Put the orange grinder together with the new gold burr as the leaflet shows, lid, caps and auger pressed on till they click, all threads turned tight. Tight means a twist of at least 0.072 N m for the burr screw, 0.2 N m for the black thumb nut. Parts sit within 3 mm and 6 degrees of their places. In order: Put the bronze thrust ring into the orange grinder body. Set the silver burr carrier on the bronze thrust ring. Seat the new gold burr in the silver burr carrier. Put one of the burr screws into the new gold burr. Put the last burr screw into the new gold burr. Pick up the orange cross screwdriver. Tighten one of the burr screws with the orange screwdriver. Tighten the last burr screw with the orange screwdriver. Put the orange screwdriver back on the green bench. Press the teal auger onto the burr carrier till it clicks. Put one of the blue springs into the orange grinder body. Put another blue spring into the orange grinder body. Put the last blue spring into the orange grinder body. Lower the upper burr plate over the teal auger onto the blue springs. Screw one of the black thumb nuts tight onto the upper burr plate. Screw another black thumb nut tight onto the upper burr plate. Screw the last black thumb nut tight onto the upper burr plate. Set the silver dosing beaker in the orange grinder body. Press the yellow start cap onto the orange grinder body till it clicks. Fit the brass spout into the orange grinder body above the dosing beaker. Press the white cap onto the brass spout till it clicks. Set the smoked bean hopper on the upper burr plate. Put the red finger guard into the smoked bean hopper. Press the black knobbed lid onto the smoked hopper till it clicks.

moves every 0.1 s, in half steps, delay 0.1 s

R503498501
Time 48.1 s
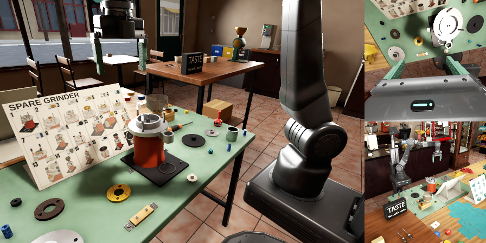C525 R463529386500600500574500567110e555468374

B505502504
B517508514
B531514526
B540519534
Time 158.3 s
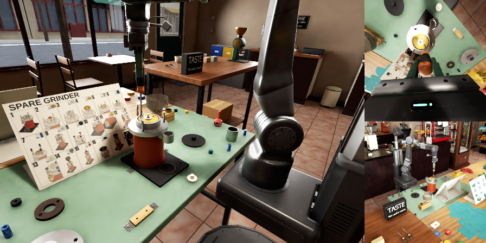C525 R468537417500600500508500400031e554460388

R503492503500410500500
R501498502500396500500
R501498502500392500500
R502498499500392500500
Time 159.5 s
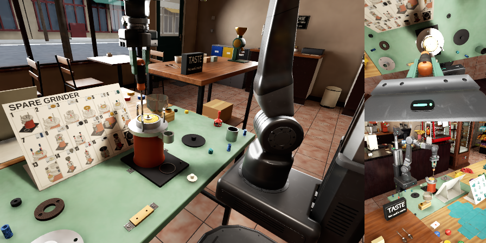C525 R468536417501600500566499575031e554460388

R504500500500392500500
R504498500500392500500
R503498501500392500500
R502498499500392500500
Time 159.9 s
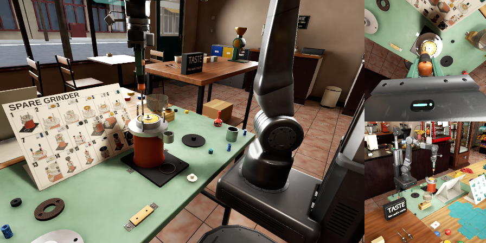C525 R468536417500600501490499600031e554460387

R502498499500392500500
R502498499500390500500
R503498501500398500500
R503498501500438500500
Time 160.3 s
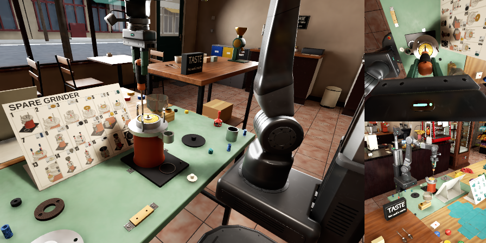C525 R468536417500600500420500560031e555460387

R503498501500478500500
hold
R502500499
hold
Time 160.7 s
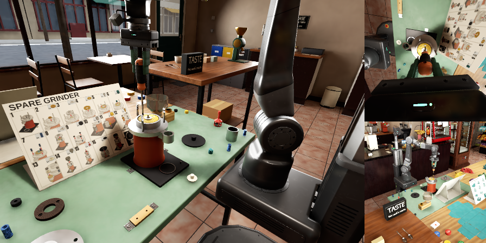C525 R469536417500600500410500544031e555460387

hold
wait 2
R500500500500456500500
R500500500498414501500
R500500500498400501500
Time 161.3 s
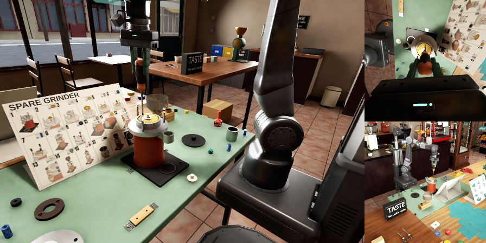C525 R468536417500600500405500532031e554460387

R502498499500398500500
R504498499501398502500
R504498499501398502500
R504498500500398500500
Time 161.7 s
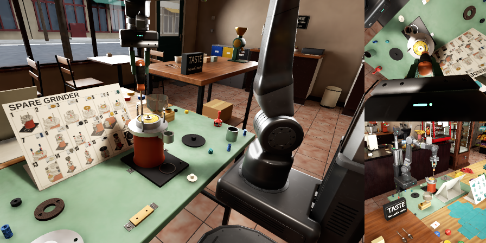C525 R468536417500600500410500457031e555460387

R503500501500404500500
R503500501500440500500
R503498501500480500500
hold
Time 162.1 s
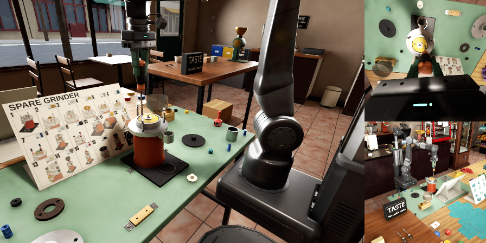C525 R469536417500600500454500411031e555460387

hold
R502498499500500500500
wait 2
R502506499500502500500
R502512499500504500500
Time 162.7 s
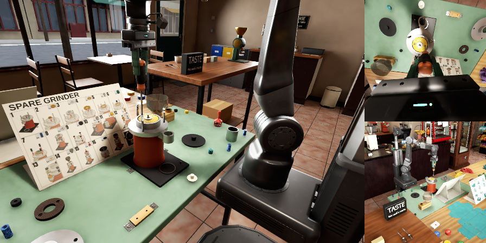C525 R469536417500600500455500411031e555460387

R503512501
R503508501
R502506499
R502504499500508500500
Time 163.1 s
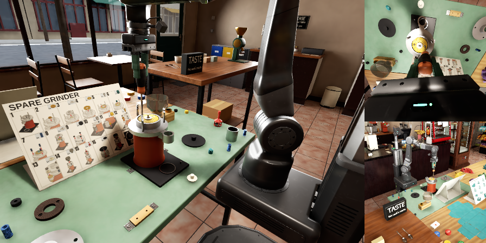C525 R469539417500600500454500411031e554460388

R502502499501548502500
R500502500501592502500
R500500500498612501500
R498500501500616500500
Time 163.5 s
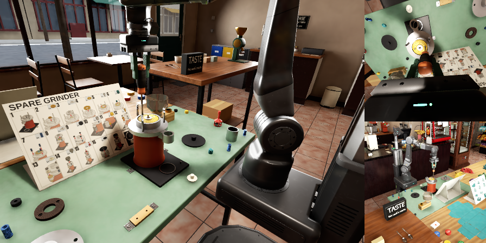C525 R469539417500600500418500442031e554460388

R500500500501616502500
R500500500501616502500
R501500502500616500500
R499500503500616500500
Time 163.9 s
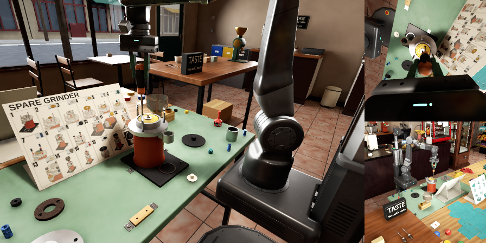C525 R468539417500600500404500527031e554460388

R501500502500616500500
R501500504500616500500
R503500503500616500500
R503500503500616500500
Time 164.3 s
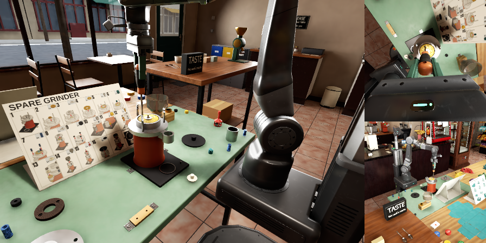C525 R468539417500600500460500592031e553460388

R503500501502616499500
R503500501502616499500
R503500503500616500500
R505500502500616500500
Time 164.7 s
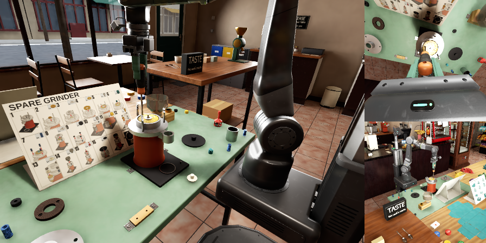C525 R468540417500600500546500589031e553460388

R504500500500616500500
R504500500500616500500
R504500499500616500500
R504500499499616498500
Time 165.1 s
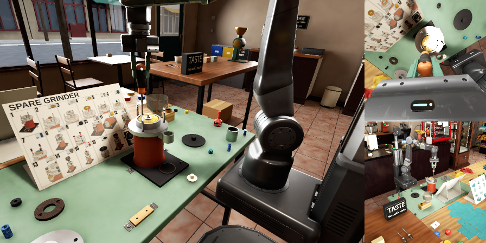C525 R469540418500600500598500521031e554460388

R504500499499616498500
R504500499500616500500
R504500499500616500500
R501500497498616501500
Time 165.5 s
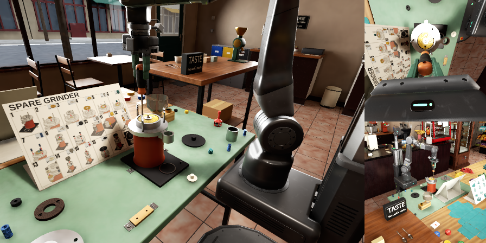C525 R469540417500600500578500437031e554460388

R501500497498616501500
R501500497500608500500
R501500497500566500500
R502500499498522501500
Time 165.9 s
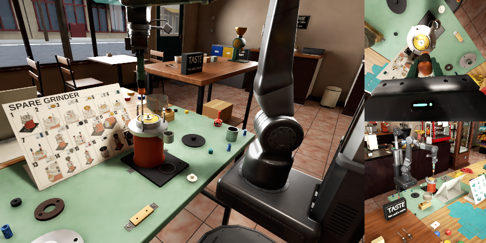C525 R469540417500600500508500400031e554460388

hold
hold
R500492500500494500500
R500486500500482500500
